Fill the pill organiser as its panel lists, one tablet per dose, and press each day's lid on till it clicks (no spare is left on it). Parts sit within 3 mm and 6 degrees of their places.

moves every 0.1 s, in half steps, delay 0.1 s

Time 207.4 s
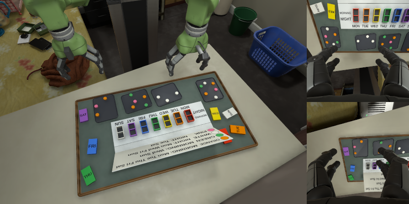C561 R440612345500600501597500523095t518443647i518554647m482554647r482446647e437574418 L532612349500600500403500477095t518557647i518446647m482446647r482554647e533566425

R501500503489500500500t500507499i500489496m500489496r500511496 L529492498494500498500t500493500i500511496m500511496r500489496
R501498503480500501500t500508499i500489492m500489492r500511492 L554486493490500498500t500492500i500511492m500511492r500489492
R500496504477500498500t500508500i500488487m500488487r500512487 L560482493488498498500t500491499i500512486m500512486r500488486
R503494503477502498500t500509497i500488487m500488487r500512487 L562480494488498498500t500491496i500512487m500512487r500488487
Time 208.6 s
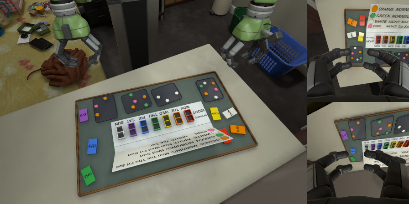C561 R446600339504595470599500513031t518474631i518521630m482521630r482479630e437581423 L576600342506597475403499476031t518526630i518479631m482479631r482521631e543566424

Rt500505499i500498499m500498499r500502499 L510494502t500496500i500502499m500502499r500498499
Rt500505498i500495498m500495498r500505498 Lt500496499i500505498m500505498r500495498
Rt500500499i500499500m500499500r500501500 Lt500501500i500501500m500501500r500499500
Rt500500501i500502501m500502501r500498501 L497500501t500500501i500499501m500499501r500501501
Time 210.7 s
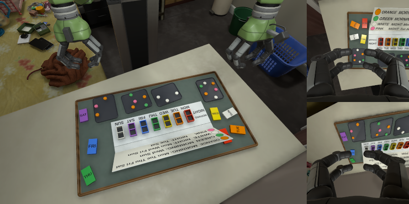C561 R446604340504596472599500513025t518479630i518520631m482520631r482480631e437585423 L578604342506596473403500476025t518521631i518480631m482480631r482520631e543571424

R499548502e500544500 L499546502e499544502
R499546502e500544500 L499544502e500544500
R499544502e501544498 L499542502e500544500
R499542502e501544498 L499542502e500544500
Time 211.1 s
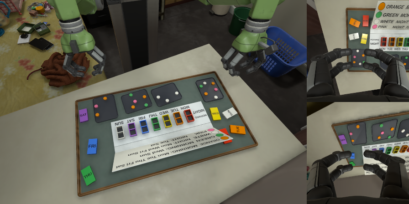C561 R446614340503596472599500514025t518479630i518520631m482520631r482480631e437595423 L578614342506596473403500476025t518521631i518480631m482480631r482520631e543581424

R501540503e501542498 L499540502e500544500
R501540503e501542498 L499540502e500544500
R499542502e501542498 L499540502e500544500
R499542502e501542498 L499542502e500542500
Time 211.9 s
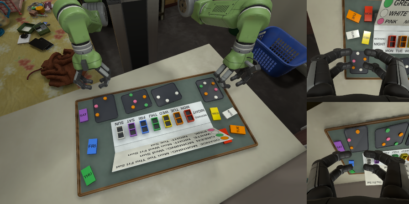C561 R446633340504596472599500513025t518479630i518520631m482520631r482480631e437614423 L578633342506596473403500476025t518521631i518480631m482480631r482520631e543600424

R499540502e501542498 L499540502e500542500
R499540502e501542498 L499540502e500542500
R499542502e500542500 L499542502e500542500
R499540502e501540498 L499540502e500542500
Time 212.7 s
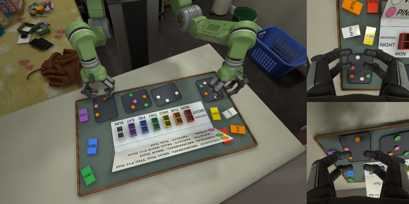C561 R446649340504596472599500513025t518479630i518520631m482520631r482480631e437629423 L578649342506596473403500476025t518521631i518480631m482480631r482520631e543616424

hold
hold
hold
R499508502 L500508500
R499520502 L500520500501498498500
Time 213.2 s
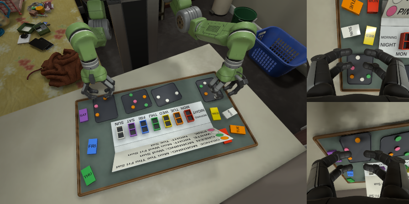C561 R446649340504596472599500513025t518479630i518520631m482520631r482480631e437630423 L578649342506596473403500476025t518521631i518480631m482480631r482520631e543616424

R500536500 L500538500
R500548500501502498500 L499550502
R500550500 L499550502
R499542502 L499542502
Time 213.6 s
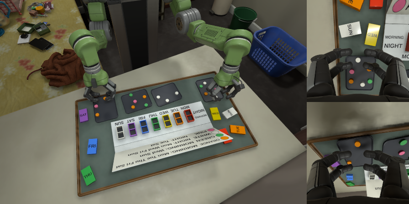C561 R446658340504596473599500513025t518479630i518520631m482520631r482480631e437634425 L578658342507596474403501475025t518521631i518480631m482480631r482520631e542620425

R499530504 L499530502498500499500
R499518502 L499518502
hold
hold
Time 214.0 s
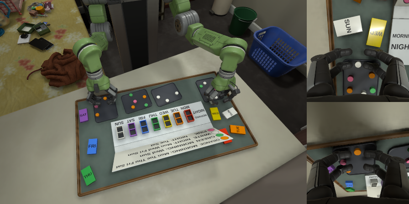C561 R446664340504596473599500513025t518479630i518520631m482520631r482480631e437636427 L578664342508596473403501475025t518521631i518480631m482480631r482520631e542622426

R499500502
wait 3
R499498504t500506500i500495500m500495500r500505500 L499502502t500494500i500505500m500505500r500495500
L499504502
R499500504i500495500m500495500r500505500 Li500505500m500505500
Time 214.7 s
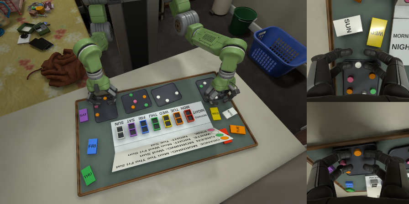C561 R446664340504596473599499513018t518484630i518517631m482517631r482483631e437636427 L578664342508596473403501475018t518516631i518483631m482483631r482518630e542622426

R499504502t500503500i500495500m500495500r500505500 Lt500497500i500505500m500505500r500495500
Ri500495500m500495500r500505500 Lt500498500i500505500m500505500r500495500
Rt500502500i500495500m500495500r500505500 Lt500497500i500505500
Rt500498500i500501500m500495500r500505500 Lt500497500i500505500m500500501r500501501
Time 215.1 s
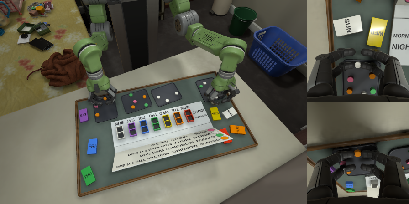C561 R446664340504596473599499513012t518486631i518514631m482512631r482488631e437636427 L578664342508596473403501475009t518513631i518488631m482486631r482514630e542622426

Ri500501500m500495500r500505500 Lt500496500i500505500m500499500r500501500
Rm500495500r500505500 Lt500496500i500505500
Rm500495500r500505500 Lt500496500i500505500
Rt500503499i500497499m500498498r500502498 Lt500496500
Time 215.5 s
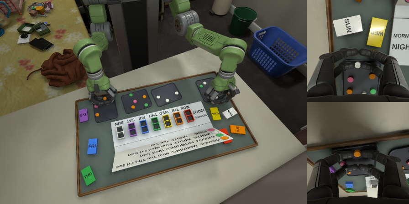C561 R446664340504596473599499513013t518484630i518514630m482507631r482493631e437636427 L578664342508596473403501475000t518509631i518494631m482486630r482514630e542622426

R499498502t500505499i500494498m500495497r500505497 L499500502t500496500
R502486501 L497492501t500500499i500503498m500502500r500498500
R507472494500498500500m500496498r500504498 L496480500t500500498i500504497m500503499r500497499
R523462474497496501500t500502500i500496499m500498499r500502499 L484464492498494499500t500499498i500505497m500504499r500496499
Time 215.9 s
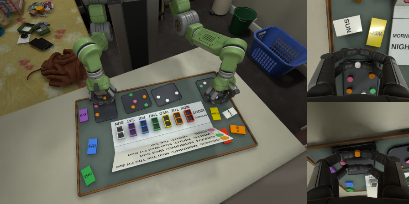C561 R447660339504596473599500514010t518486630i518513630m482506630r482494630e437635426 L578661342508596473403501474000t518508631i518495631m482486630r482514630e542622426

R545456451496492500500t500502499 L467456481498488499500
R565466426496490499500 L441462464498482499500
R577480412496488499500i500496498 L422472453496476499500
R581490407496486499500 L413486447494472498500
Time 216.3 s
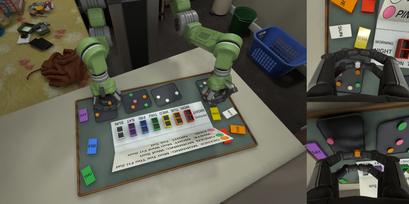C561 R460655325506596471598500520010t518486630i518513631m482506630r482494630e440632408 L566655335512595473407501462000t518508631i518495631m482487631r482514630e539620422

R583494407494486498500 L413494447494472498500
R578498414494488498500 L421500455496476500500
R571504422494488498500t500503498i500495497m500497498r500503498 L433504462496478500500
R559508437494490498500t500504498i500494497m500495498r500505498 L447510471496482499500i500503498
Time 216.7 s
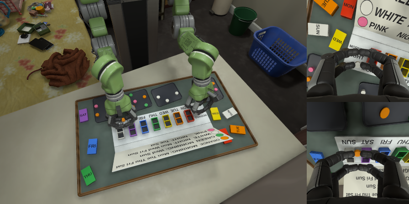C561 R476655305509595470596500529010t518486630i518513631m482506630r482494630e448629390 L550655324519594473417501445000t518508631i518495631m482487631r482514630e535620415

R544512453495492496500 L461514479496488499500
R525516473i500493497 L478516490
R511516489 L491512496
R503510499i500494498m500496498r500504498 L497506501
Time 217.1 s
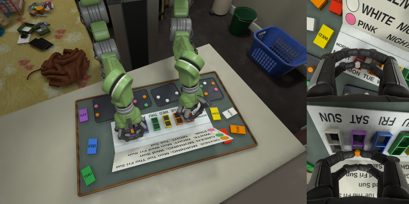C561 R483658298511594469595500533010t518486630i518513631m482506630r482494630e451628385 L544658321521594473420501440000t518508631i518495630m482487631r482514630e533621412

Rt500503499i500496498m500497498r500503498
R499500502
L501500503500498500500t500499498
Li500502498
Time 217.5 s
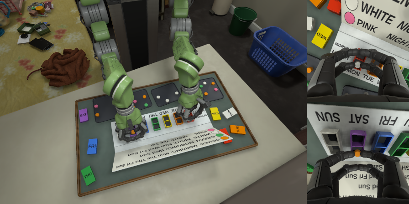C561 R483658298512594468595499533010t518487631i518513631m482506630r482494630e451629385 L544658321521594473420500440000t518508631i518496630m482487631r482514630e533621412

Lt500499499
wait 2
R499500504t500501499i500497498m500499499r500501499 L499500504t500500499i500500499r500498499
Rt500499500i500499500m500499500r500501500 Lt500505500i500493500m500499499r500501499
R499500504i500501500m500501500r500499500 Lt500512502i500486501m500495500r500505500
Rt500498500i500502500m500502500r500498500 Lt500512501i500484501m500493500r500506500
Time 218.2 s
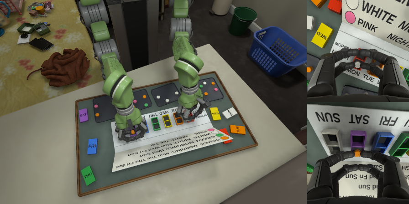C561 R483658298512594468595499533011t518486631i518513631m482507631r482493631e451629385 L544658321521594473420500440002t518511630i518493630m482486630r482514630e532621412

Rt500498500i500503500m500503500r500497500 Lr500506500
R499498502t500497500i500504500m500503500r500497500 L501496503i500494500
R500490504t500491501i500510500m500512500r500488500 L502488507500498500500m500498500
R498482510t500492500 L506482513500494500500t500499500i500501500
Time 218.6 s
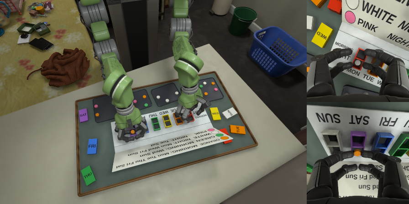C561 R483658298511594468595499533017t518483631i518516631m482510631r482490631e451629385 L544658321521594473420500440027t518521631i518479631m482480630r482520630e533620413

R497480531t500497500i500504500 L515480529502480501500i500501500
R493482553502498501500i500499500 L524482548501466503500
R490484576504498501500t500503500i500498500 L533486566501456503500
R489490590 L539490577504448501500
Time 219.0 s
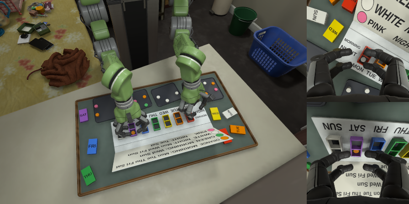C561 R482655306512594469594499533027t518478631i518521631m482520631r482480631e449630392 L548654329524594477433500426025t518520631i518480630m482479630r482521630e533620418

R488496598504498501500t500501500 L542496580503444503500
R487502600506498502500 L542500580503442503500
R488506598506500502500 L540506580503442503500
R488512592506500502500 L541510578503444503500
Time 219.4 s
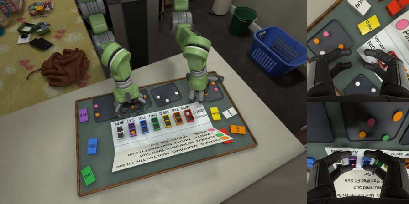C561 R480654327511595471594499534025t518480631i518521631m482520631r482480631e444633408 L557654346529595490468499405025t518520631i518480630m482479630r482521630e535620426

R489518579506498502500 L539514571503450503500
R490524565 L532522562502456501500
R494532545 L524530543502468501500
R497534525502500501500 L515536527502480501500
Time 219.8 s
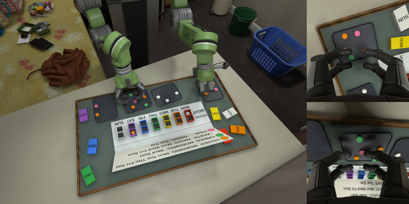C561 R478658343510596473594500535025t518480631i518521631m482520631r482480631e438636420 L565658361528596500503500400025t518520631i518480630m482479630r482521630e535622433

R500526511 L507530516502490501500
R499516502 L502520505
R499508502 L499510502
hold
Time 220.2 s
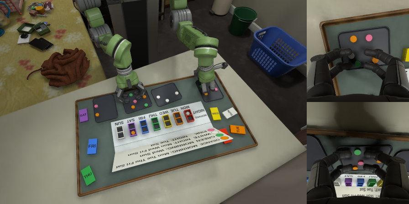C561 R477664345510596474594500535025t518480631i518521631m482520631r482480631e437637422 L567664363527596503510501400025t518520631i518480630m482479630r482521630e535624434

hold
hold
hold
R499502502t500505500i500495500m500495500r500505500 L497500501t500495500i500505500m500505500r500495500
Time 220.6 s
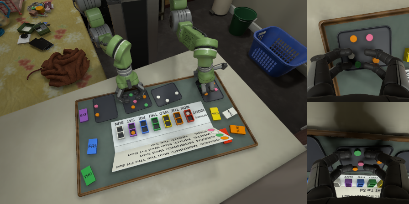C561 R477664345510596474594500535025t518480631i518521631m482520631r482480631e437637422 L567664363528596503509501400025t518520631i518480630m482479630r482521630e535624434

L497502501
R499502504i500495500m500495500r500505500 Li500505500
Rt500503500i500495500m500495500r500505500 Lt500497500i500505500m500505500r500496500
Ri500495500m500495500r500505500 L499500502i500505500m500505500r500496500
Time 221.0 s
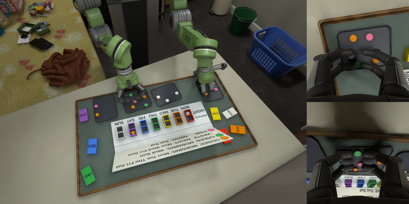C561 R477664345510596474594500535015t518485631i518516630m482515631r482485631e437637422 L566664363528596503509501400014t518515631i518485631m482484630r482516630e535624434

Rt500503500i500495500m500495500r500505500 Lt500497500i500505500r500496500
Rt500501500i500500501m500495500r500505500 Lt500497500i500505500m500505500r500496500
Rt500498500i500501500m500495500r500505500 Lt500496500i500505500m500499500r500501500
Rm500495500r500505500 Lt500496500i500505500m500499500r500501500
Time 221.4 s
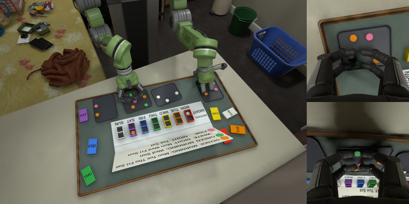C561 R477664345510596474594500535012t518486631i518514631m482509631r482491631e437637422 L566664363527596503509501400005t518512631i518491631m482487631r482514631e535624434

Rm500495500r500505500 L499502502t500496500i500505500
Rt500503499i500497499m500498498r500502498 Lt500496500
R500498500t500505499i500494498m500496497r500504497 L499498502t500496500
R500490500 L498488499t500498499i500501499
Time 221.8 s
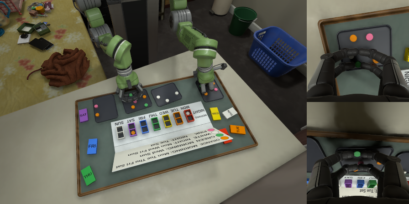C561 R477664345510596474594500535011t518486630i518513630m482507630r482493630e437637422 L566664363527596503509501400000t518508631i518494631m482486630r482515630e535624434

R499480497t500504499i500494498 L493476495t500499498i500504498m500503499r500497499
R496466483t500503499i500495498m500498499r500502499 L477462476499496497500
R495458464t500502499i500496498 L460458455499494497500i500505498m500504499r500496499
R491464434498502499500 L441466430501494498500t500498499i500504498r500497499
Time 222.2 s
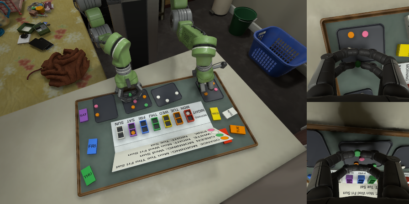C561 R477658341510596474594500535010t518486630i518513631m482506630r482494630e439635417 L562657358529596503512500401000t518508631i518495631m482487630r482514630e535620428

R489474410496502499500 L427478416501492498500m500503499
R487484399494502498500 L421486410500490496500
R486490398 L419492409500490496500
R487494401494500500500t500503499i500495498 L419496409499492497500
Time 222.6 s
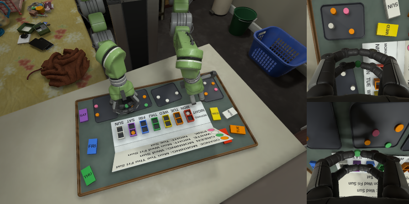C561 R474654320511595472594499534011t518486630i518513631m482506630r482494630e445632401 L545654339531595507519501402000t518508631i518496631m482487631r482514630e531614409

R487498405494500500500m500497498r500503498 L420498412499492497500
R489502417494502498500t500504498i500494497 L426500418499492497500
R491506428m500496498r500504498 L434504426498492499500i500503498
R494510444496500499500 L448510441498494499500t500499498
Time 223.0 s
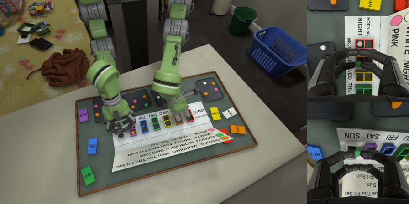C561 R471655301511595470594499533010t518486631i518513631m482506630r482494630e447629387 L529655320533594510525502403000t518508631i518496631m482487631r482514630e523608389

R496514460496500499500 L461512455
R500514478 L478514474497498501500t500499499
R500512494m500497498r500503498 L491514490
Rt500502499i500496498m500498499r500502499 L500510500i500502499
